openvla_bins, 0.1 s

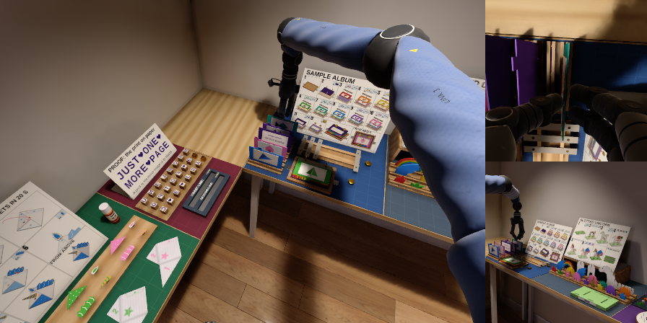R 189 -220 1080, 1 66 75, 41 -68 60, 6, tips 0 -15 177, 15 13 178, -15 13 178. Base. Camera 1590, 0 -66 -75

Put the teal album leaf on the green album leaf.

127 132 131 128 128 128 10 128 128 128 128 128 128 128 128 128 128 128 128
